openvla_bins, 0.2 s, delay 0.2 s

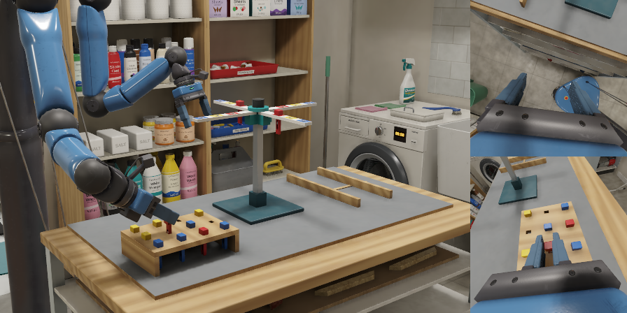R -153 138 1445, 66 43 62, 60 20 -78, 19. L -123 -119 2076, 33 94 3, -71 27 -65, 84. Base. Camera 612, 0 -97 -26

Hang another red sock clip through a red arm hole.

129 107 123 122 124 125 24 128 128 128 128 128 128 229 128 128 128
